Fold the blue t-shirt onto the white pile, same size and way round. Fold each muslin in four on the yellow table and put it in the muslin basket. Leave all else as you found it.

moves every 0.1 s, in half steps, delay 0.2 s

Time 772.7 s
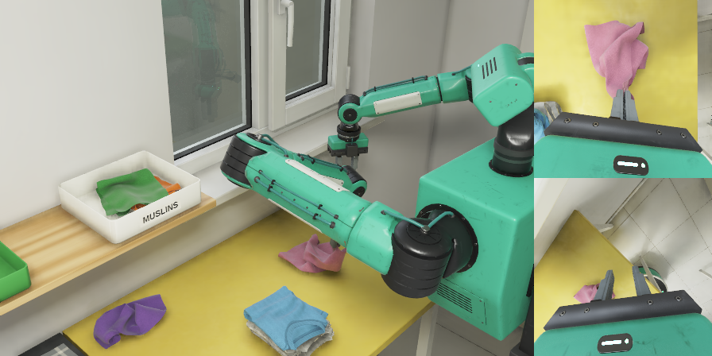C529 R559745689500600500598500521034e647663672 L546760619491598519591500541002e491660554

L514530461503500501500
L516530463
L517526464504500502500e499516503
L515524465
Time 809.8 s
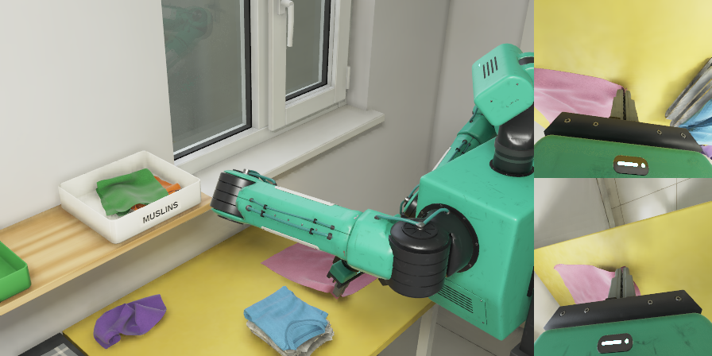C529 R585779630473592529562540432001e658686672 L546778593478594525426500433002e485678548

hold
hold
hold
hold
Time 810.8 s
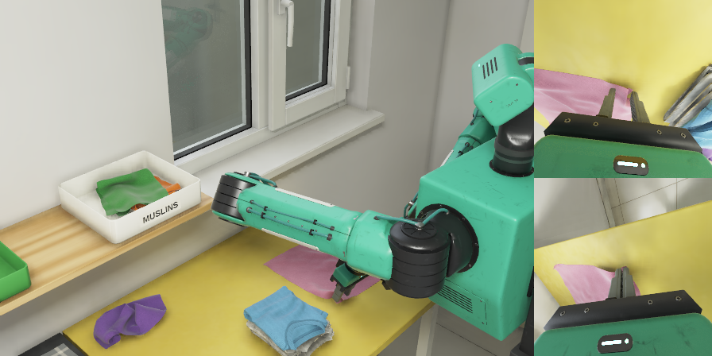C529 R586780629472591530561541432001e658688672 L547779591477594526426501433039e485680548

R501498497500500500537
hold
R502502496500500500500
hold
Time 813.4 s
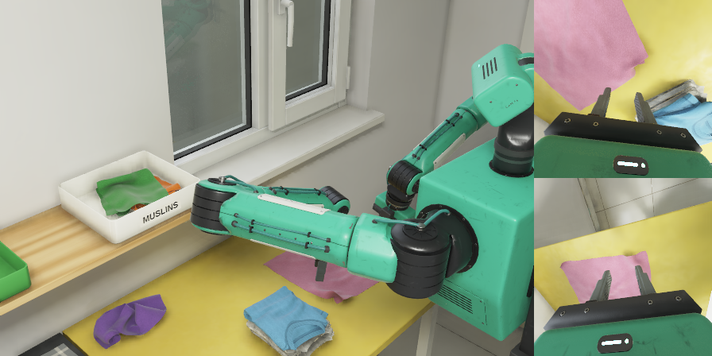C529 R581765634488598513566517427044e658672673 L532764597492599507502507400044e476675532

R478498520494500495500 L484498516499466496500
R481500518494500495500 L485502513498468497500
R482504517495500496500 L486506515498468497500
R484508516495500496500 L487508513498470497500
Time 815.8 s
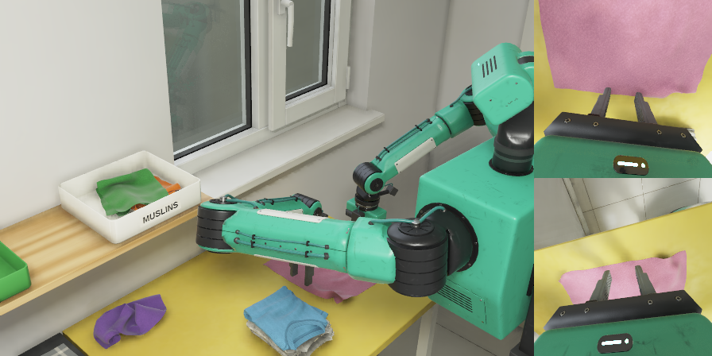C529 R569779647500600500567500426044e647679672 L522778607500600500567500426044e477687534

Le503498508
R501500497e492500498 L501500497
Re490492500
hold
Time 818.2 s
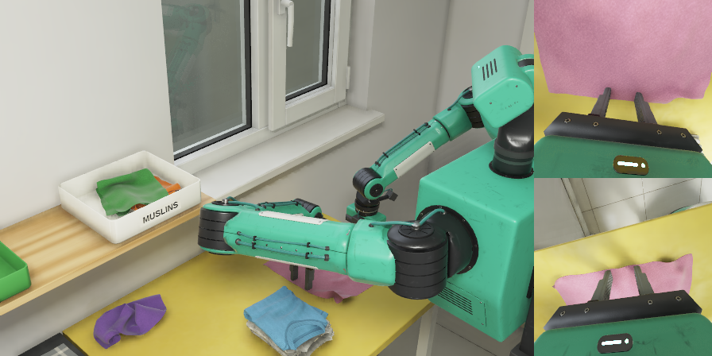C529 R569783647500600500567500426040e646680672 L523781607500600500567500426044e478689535

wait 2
R502502499500500500497 L499504498500500500497
hold
L501504497501500502497
R501502497500500500497
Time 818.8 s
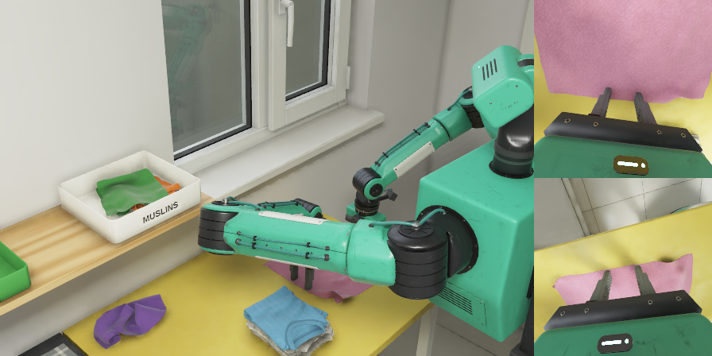C529 R569783647500600500567500426042e646680672 L522781607500600500567500426041e478689535

L501504497500500500497
R502502499500500500497
L501504497500500500497
R502502499500500500497
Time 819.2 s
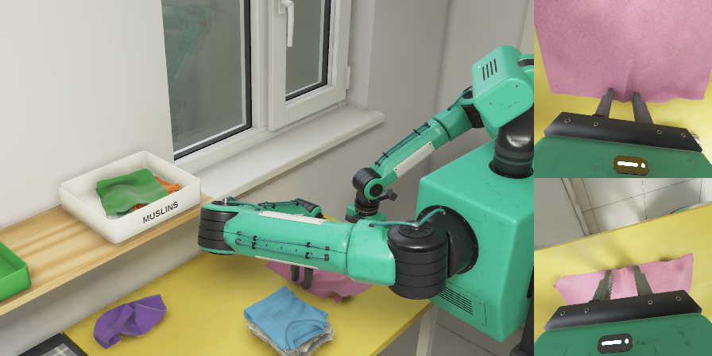C529 R569783647500600500567500426038e645680672 L523781607500600500567500426035e478689535

L501504497500500500497
R502502499502500499497
L501504497500500500497
R501502497500500500497
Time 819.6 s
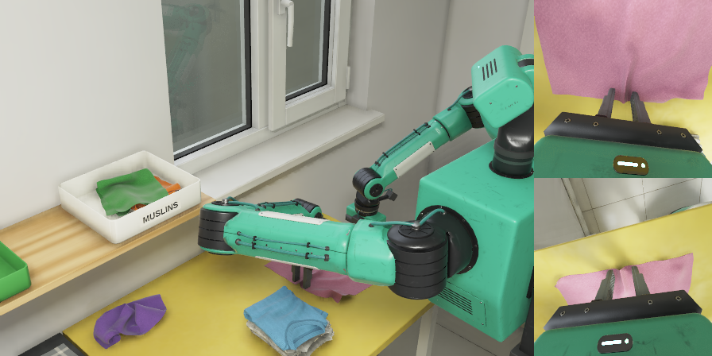C529 R569783647500600500567500426032e646680672 L523781607500600500567500426030e478689535

L501504497501500502497
R502502499500500500497
L499504498500500500497
R502502499500500500497
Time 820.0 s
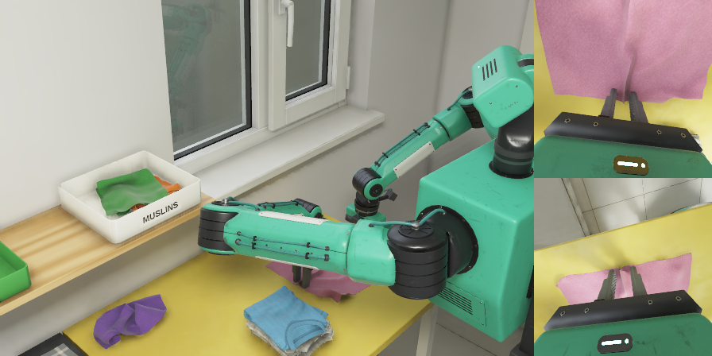C529 R569783647500600500567500426026e645680672 L523781607500600500567500426024e478689535

L501504497500500500497
R502502499500500500497
L501504497500500500497
R502502499500502500497
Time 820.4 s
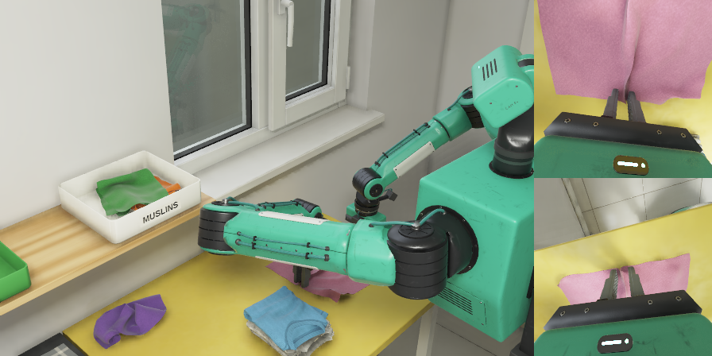C529 R569783647500600500568500426020e645680672 L523781607500600500567500426018e478689535

L499504498500498500497
R502502499500500500497
L501504497500500500497
R501502497500500500497
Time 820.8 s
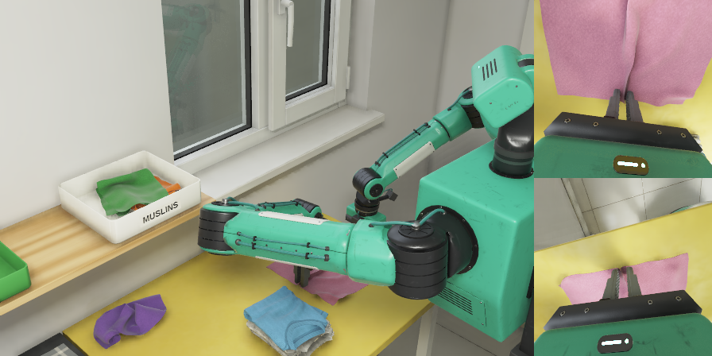C529 R569783647500600500567500426014e646680672 L523781607500600500567500426012e478689535

L501504497501500502497
R502502499500500500497
L501504497500500500497
hold
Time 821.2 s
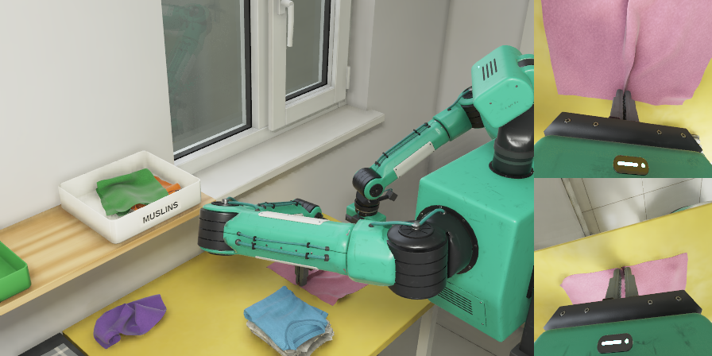C529 R569783647500600500567500426007e646680672 L523781607500600500567500426003e478689535

hold
L501504497500500500508
R502502499500500500496
hold
hold
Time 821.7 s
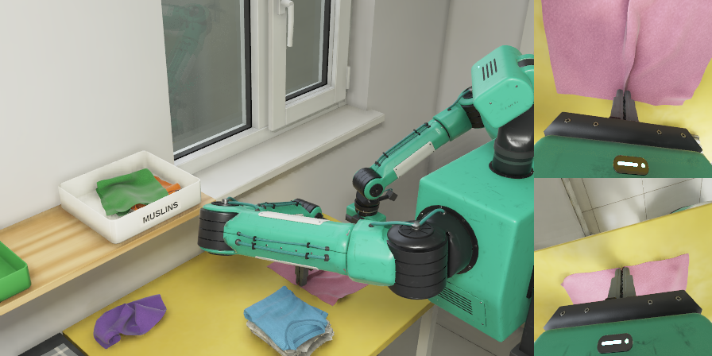C529 R569783647500600500567500426002e646681672 L523781607500600500567500426002e478689535

R502502499502500499508
hold
R502502499500500500500
hold
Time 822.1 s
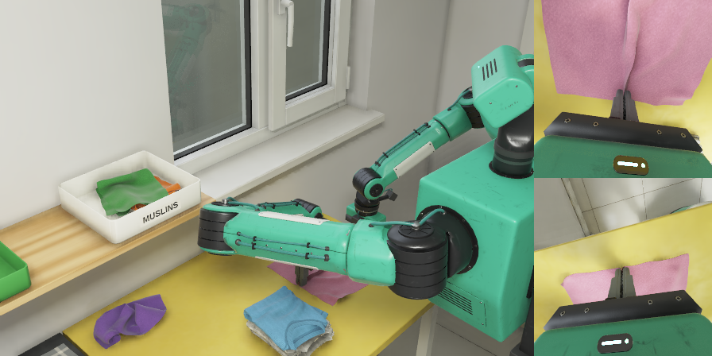C529 R569783647500600500567500426002e645680672 L523781607500600500567500426002e478689535

hold
hold
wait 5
R502502499500500500490 L499504498500500500490
hold
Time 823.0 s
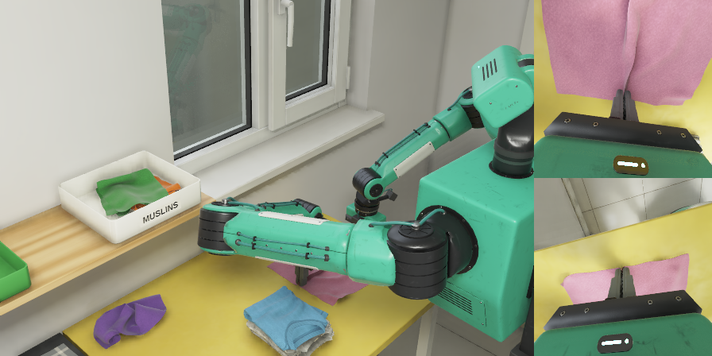C529 R569783647500600500567500426002e646681672 L523781607500600500567500426002e478689535

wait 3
R502496499 L501498497
R502488499 L501490497
R501478497 L499480498
R501474497 L501474497
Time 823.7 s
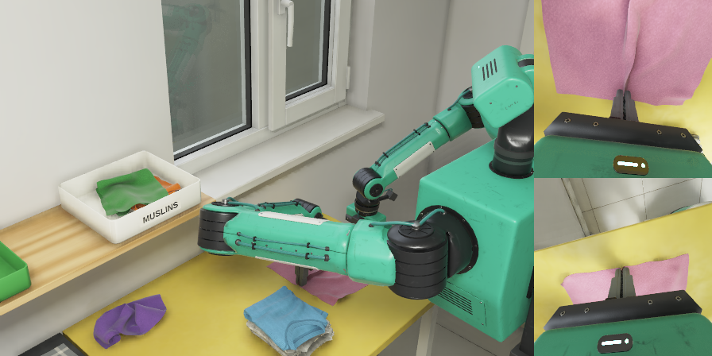C529 R569782647500600500567500426002e646680672 L523781607500600500567500426002e478689535

R500472500 L501472497
R500470500 L498470501
R500468500 L497468502
R498466501 L498466501e501478504
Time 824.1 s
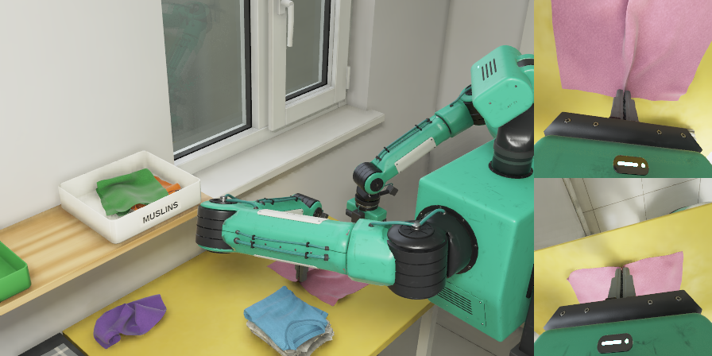C529 R569777647500600500567500426002e647678672 L522777607500600500567500426002e477687534

R498464501 L497464499
R498464501 L497462499
R497464502 L497464502
R495460503 L496462505
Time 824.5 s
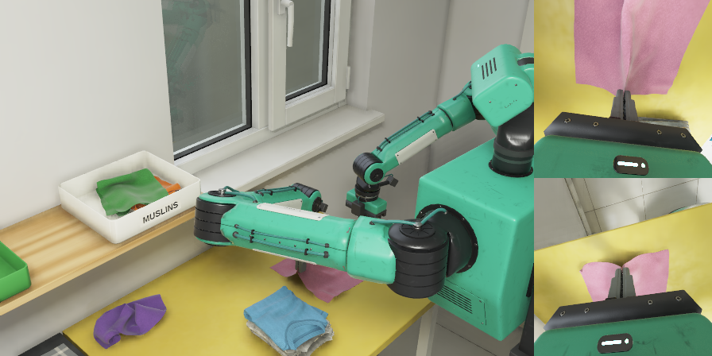C529 R568770648499600500567500426002e649674673 L522769608500600500567500426002e476682533

R493458507 L493458507
R491458508 L490456507
R488456511e493474497 L490458510
R486458515e488476496 L488458511
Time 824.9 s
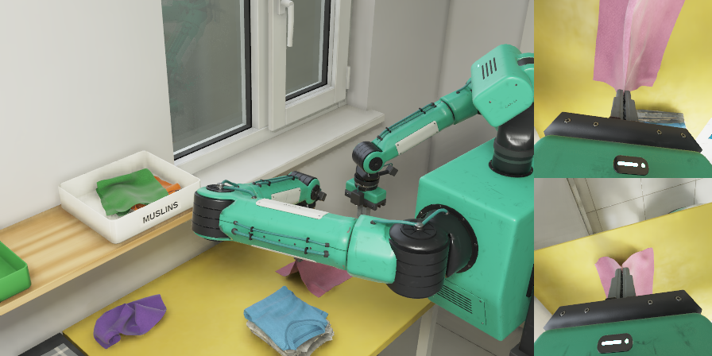C529 R567762649500600500567500426002e650670673 L521761609500600500567500426002e476678532

R484460516 L485460513
R484464516 L482464517
R482468517 L484470516
R481474518 L482474517e506486513
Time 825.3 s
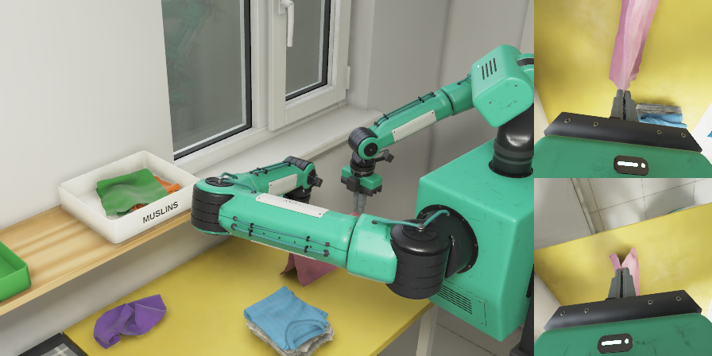C529 R564753652500600500567500426002e650665672 L517752612500600500567500426002e475673532

R480478521 L481478518
R479480522 L479480519
R475484524 L478484520
R474484525 L477484523
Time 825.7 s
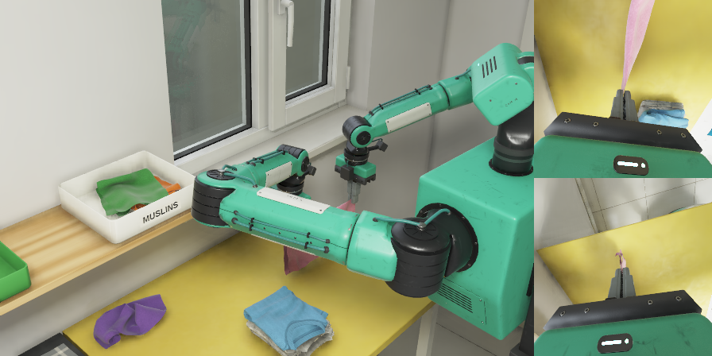C529 R560747657500600500567500426002e648663672 L514746616500600500567500426002e476670533

R475488524 L477488523
R479492522 L479492522
R479496519 L480496521499500503500
R481498518 L482498520
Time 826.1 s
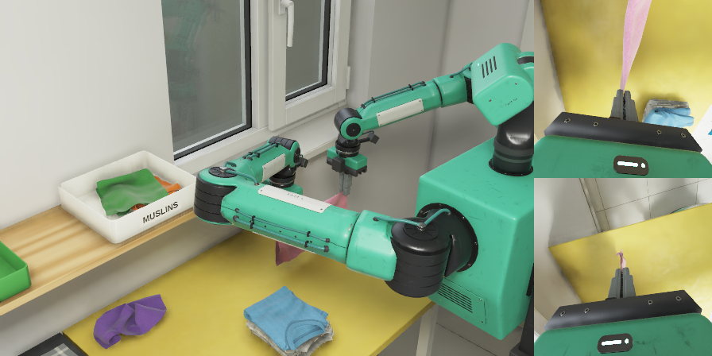C529 R554744663500600499567500426002e644663671 L508743622501600500567500426002e477670535

R484500519 L484502516
R486502515 L486504515
R488504511 L486504512
R490504510 L490502510
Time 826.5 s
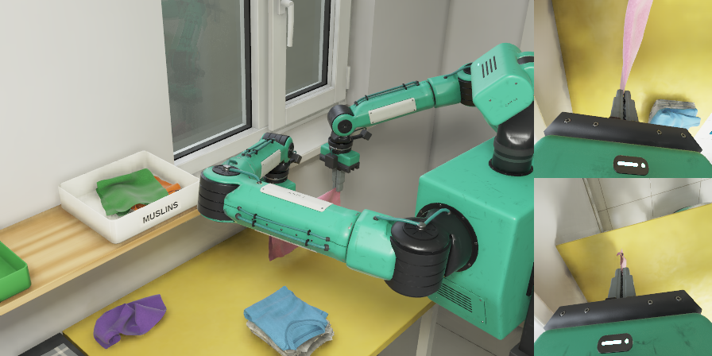C529 R550744668500600500567500426002e640664671 L504743626500600500567500426002e479671538

R495502506
L500500500
hold
hold
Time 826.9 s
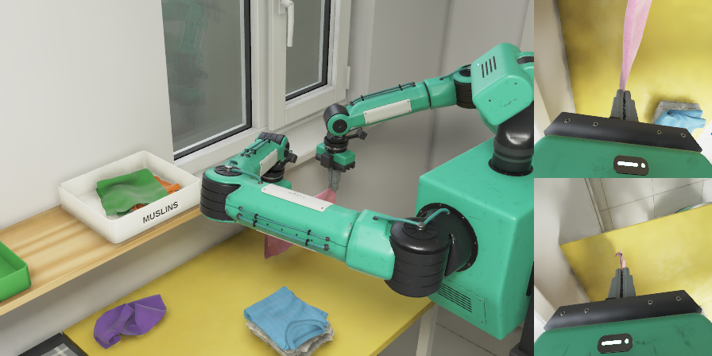C529 R548745670500600500567500426002e638665670 L502744629500600500567500426002e480672540

R501498497 L501498497
Le503496505
Re491494497
hold
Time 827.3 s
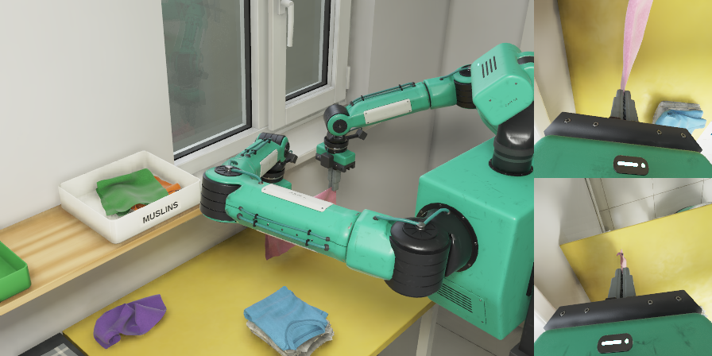C529 R548745670500600500567500426002e638665670 L502744629499600500567500426002e480672540

hold
hold
hold
hold
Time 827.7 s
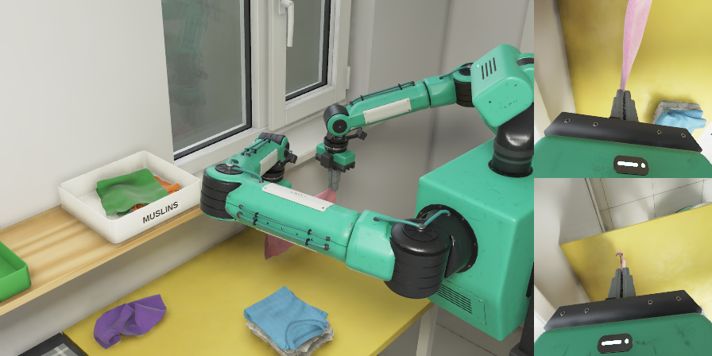C529 R548745670500600500567500426002e638664670 L502744629499600500567500426002e480671540

hold
R504502495503500501500 L504504495503500501500
R506508491505500504500 L507508493504500502500
R508512490506500505500 L508512490505500504500
R508514490506500505500 L508512490506500505500
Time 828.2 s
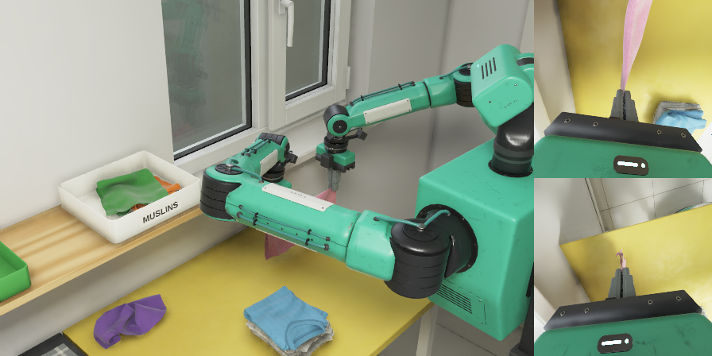C529 R548746670500600500567501426002e638664670 L502745629499600501567501426002e480671540

R510514490506500505500 L509514489507500507500
R512516489507500507500 L511516488507500507500
R513518487507500507500 L511518485506500505500
R513518484506500505500 L513518484506500505500
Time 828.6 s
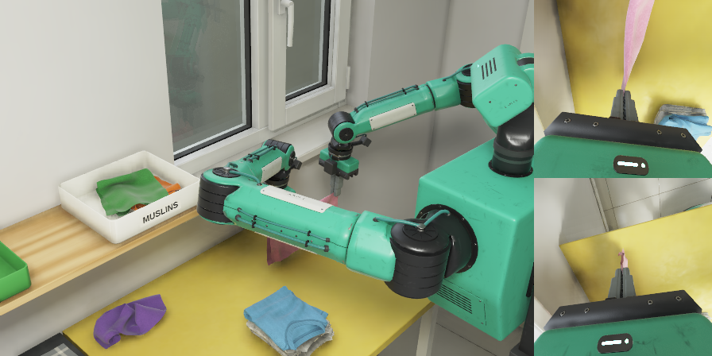C529 R549749668496600505567507426002e641665671 L504748627495600505567507426002e478672538

R515518483506500505500 L515520483506500505500
R516518481506500505500 L516520481506500505500
R518520480506500505500 L518520480506500505500
R517522479507500507500 L518520480507500507500
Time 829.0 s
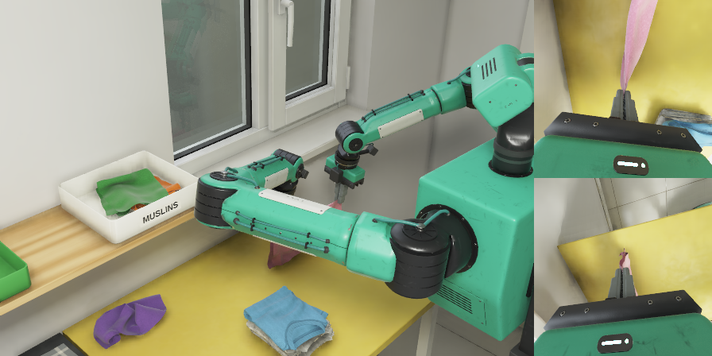C529 R552753665491599510567514427002e644666672 L506753624491599510567514427002e477673535

R517522479507500507500 L517522479509500506500e497506495
R520522479506500505500 L519522478508500504500
R520522479506500505500 L519522478506500505500
R519522478507500507500 L520524479506502505500
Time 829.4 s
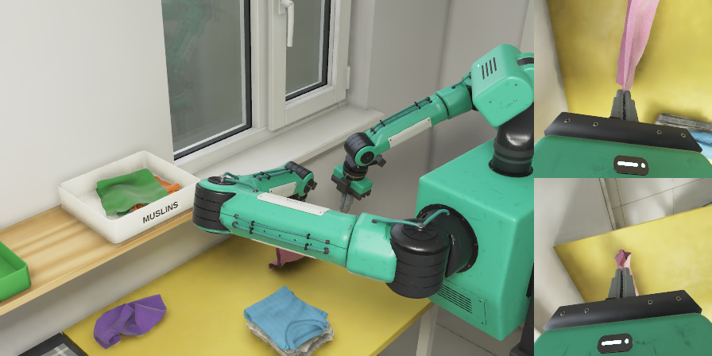C529 R556759661486598515566521428002e647668672 L510758620486598515566521428002e476674533

R519522478507500507500 L520522479507502507500
R520524479506500505500 L519522478507500507500
R520522479506500505500 L520522476506500505500
R519522478507500507500 L520522476506500505500
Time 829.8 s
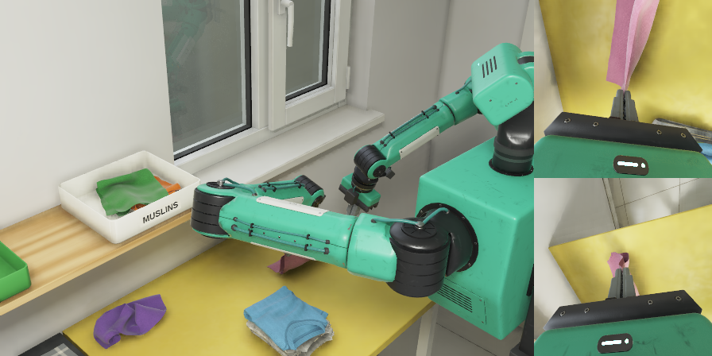C529 R560764656482596520565527429002e649671673 L514763616482596520564527428002e476677532

R519522478507500507500e503516501 L520522479507500507500
R520520476506500505500e502514503 L520520479507500507500e502514503
R520518479506500505500e504518499 L519520478506500505500e503512505
R520518479506500505500e504520499 L519518478505500504500e500512500
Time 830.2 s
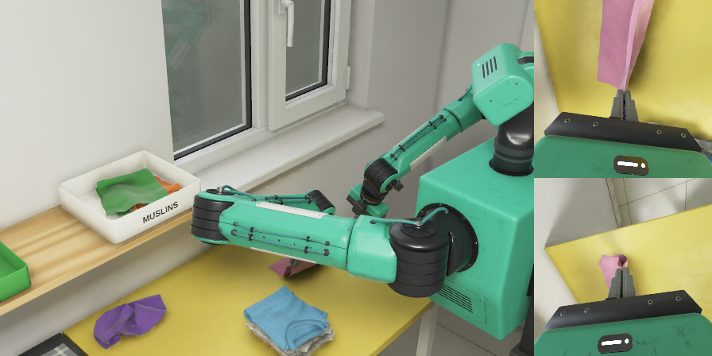C529 R564769652477594525563534430002e651674673 L518768611477594525563534430002e475681531

R520518479506500505500 L520518479505500504500
R517518479505500504500 L520516479506500505500
R515516480505500504500 L516516481505500504500
R516514481505500504500 L516514481505500504500
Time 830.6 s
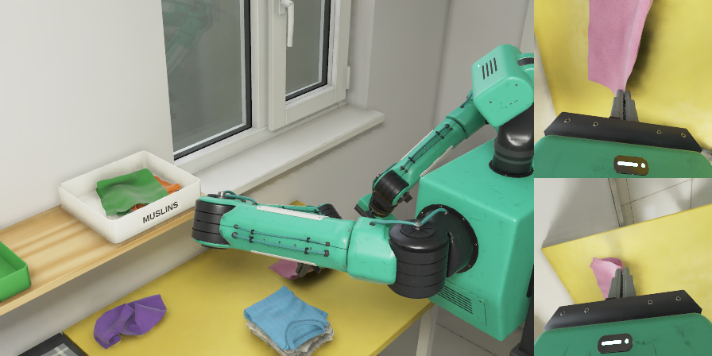C529 R568774648473592529562540432002e653678673 L522773606474592529562539432002e476684532

R516514481503500505500 L516514481505500504500
R515510483503500505500 L515512483503500505500
R514510485505500504500 L513510484502500503500
R513510487 L513508487504500502500
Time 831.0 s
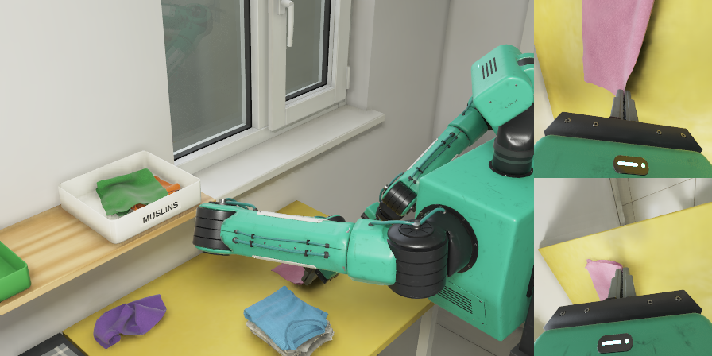C529 R571777644471590532560543433002e654683673 L526777603471590532561543433002e476688532

R510508486502500503500 L511508488
R508506490 L508506490502500503500
R505502494 L504504492
L502500496
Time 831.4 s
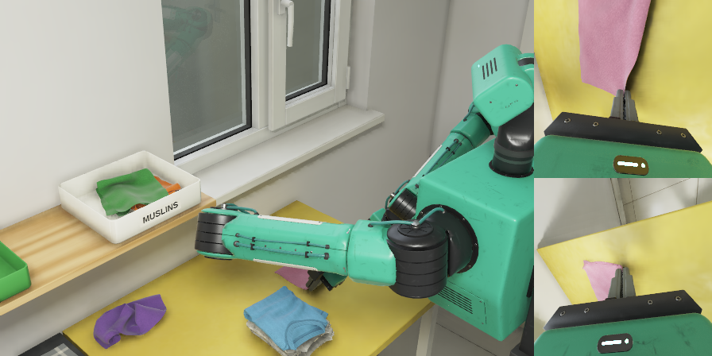C529 R574780641469589534559546434002e655686672 L528779600469589534560546434002e477691532

hold
hold
hold
R500498500502500499540 L501498497500500500540
R502498499502500499540 L501498497500500500540
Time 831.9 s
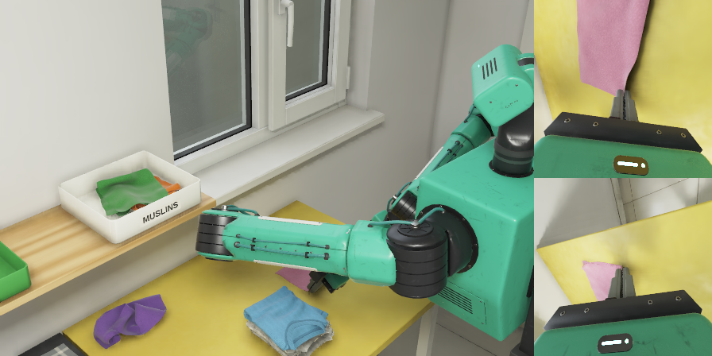C529 R575780640468588534559547434002e655687672 L529779599468588535559547435002e477692532

R501498497501500502540 L500498500500500500531
R501498497501500502520 L505504494
hold
hold
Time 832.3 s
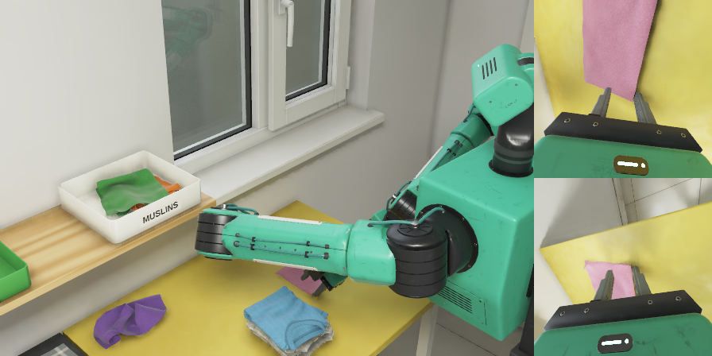C529 R574779642468588536559548435043e655686672 L528778600468588535559548435044e477691532

R508508490496500498500
hold
R508508487 L509508489
R515500480 L515502483
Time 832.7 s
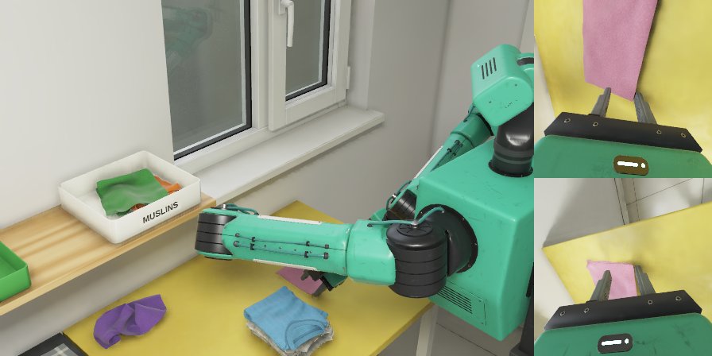C529 R574779642467587536559549435044e655687672 L528778600467588536559548435044e477691532

R522490473e501490502 L520492476
R518478480497496495500e501478502 L520482476498498497500
R508466490496492491500 L513470487498494494500
R504462495494490487500 L510466490498488489500
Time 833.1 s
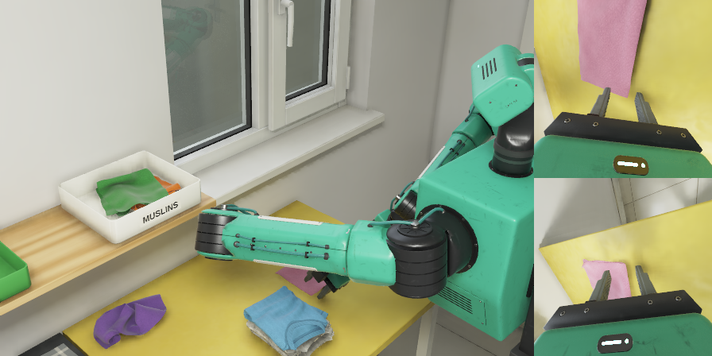C529 R577778638468588535560547435045e656686672 L531777597468588535560547435046e477691532

R501458497493488486500 L511464495498484487500e494480495
R501462497493484486500 L512466497498484487500
R499470498493482486500 L512470499498482487500
R495476503493478486500 L509476503499478488500
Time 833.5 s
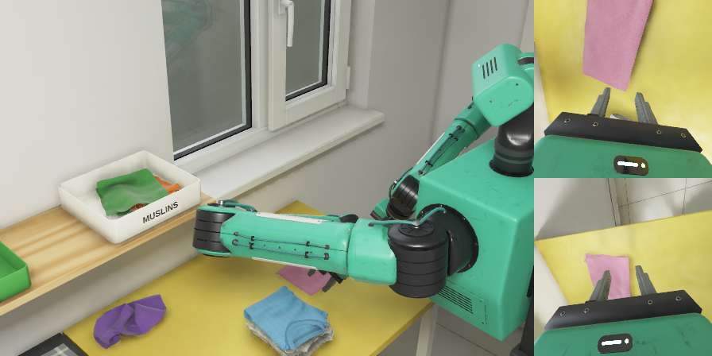C529 R577769637474592528569538439045e656678673 L533770596472591531569541440046e476688531

R489480505494476487500 L507482507500476490500
R482484510495476489500 L510486510502476492500
R476486514494474487500 L512486511503474491500
R469484519494472487500e469468494 L513488513503472491500
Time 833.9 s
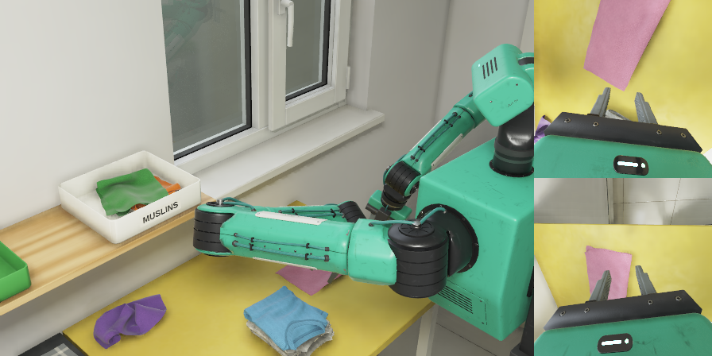C529 R575765638480596519582528450045e656670673 L535765597476593526581534453046e476687531

R463486520494472487500 L515488514503474491500
R459486521494472487500 L516488516503474491500
R458488519494472487500 L516490516502472489500
R458490519494470487500 L515492519502472489500e509506516
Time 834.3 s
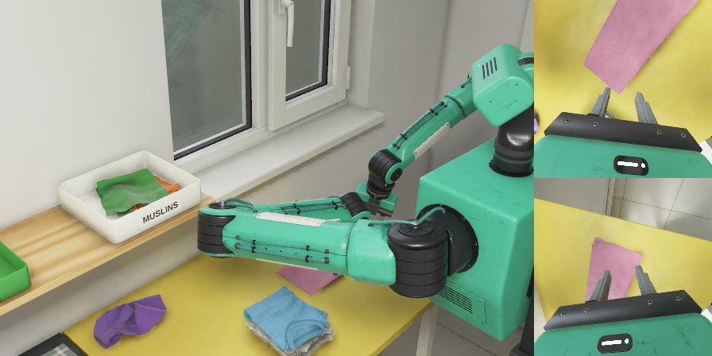C529 R568762643486598511593517467045e650663672 L538762600478595523591529471046e477689534

R458492517494470487500 L515494519503472491500
R462494512494472487500 L514494517503472491500
R466496507494472487500 L515498514502472489500
R468496503493470490500 L514498517503470491500
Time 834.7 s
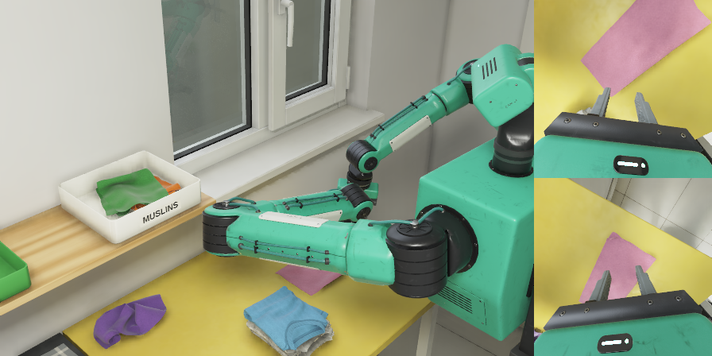C529 R559760647494600503599506488045e642662671 L541761605481596520597521492046e480691537

R472498498494468495500e463510492 L513502515504470492500
R475504495493470497500e468512493 L513504515505472494500
R474506494491470497500e471516493 L513504515504472495500
R473508492491470497500e471524493 L513506515504472495500
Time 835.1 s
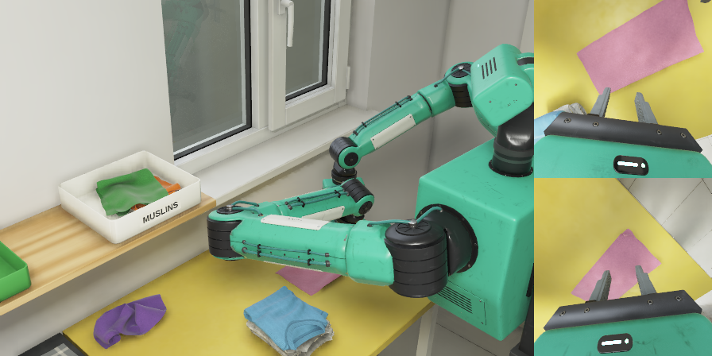C529 R552760648501600497599499511045e633664669 L544761608483597518598514515046e482695540

R473510492493472497500e467524491 L511508516504474495500
R475512488493472497500 L510510515503474493500
R475512488493474497500 L509510513503474493500
R475514488494474499500 L509510513504476495500
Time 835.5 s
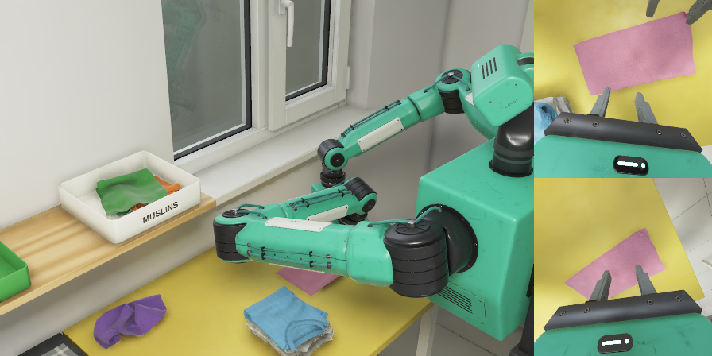C529 R546763647505599491594498533045e627668667 L546763612483597517593510535046e485700543

R477514487494476499500 L509512513504478495500
R480516485493478497500 L509512513504480495500
R480516485493478497500 L508512512504480495500
R480516485496480498500 L508512512502480496500e511510509
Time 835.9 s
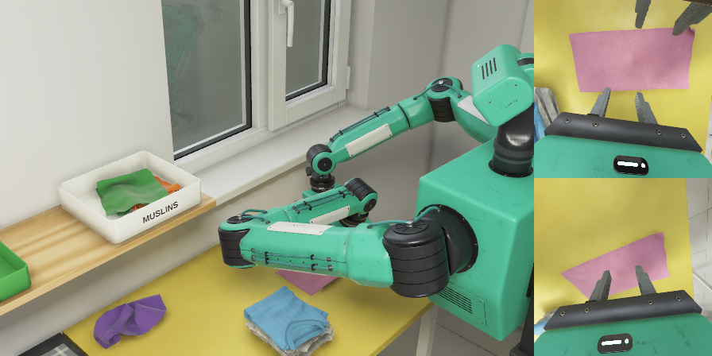C529 R540766644509599487586499551045e620673665 L548766615485598516585505552046e488704545

R483514485497482499500 L507512510503482498500
R485512486496482501500 L506510508503484498500
R488512486496486498500 L506510505502488496500
R494506492499492498500 L505504504
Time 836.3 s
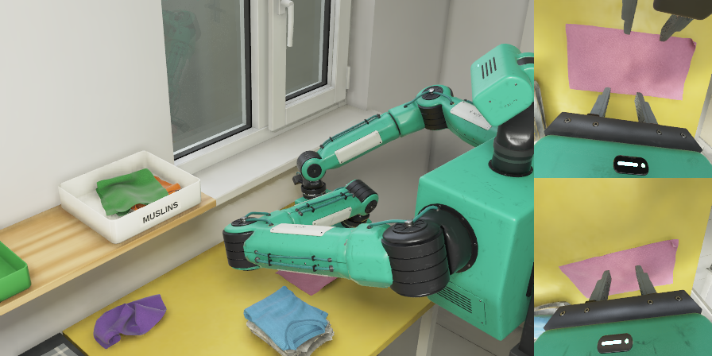C529 R536770642512598485577500563045e614677662 L550769618485598515577502564046e490707546

L503500501500498500500
R502498499 L502498499
hold
hold
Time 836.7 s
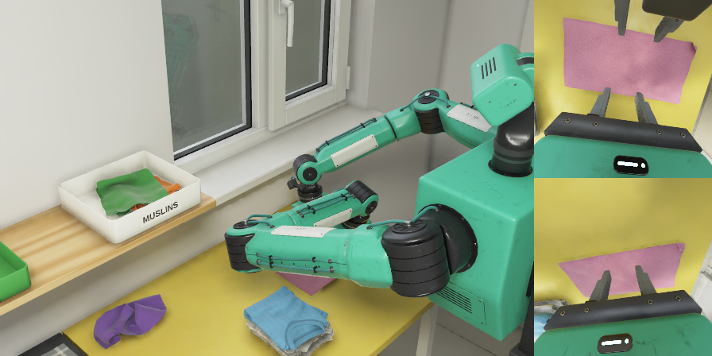C529 R535771640514598484574500567045e611680661 L550770619486598515574500567046e491709547

hold
R502504499 L502504499
R502510499e495504496 L502510499
R502514499e491506494 L502514499
R499516498 L502516499
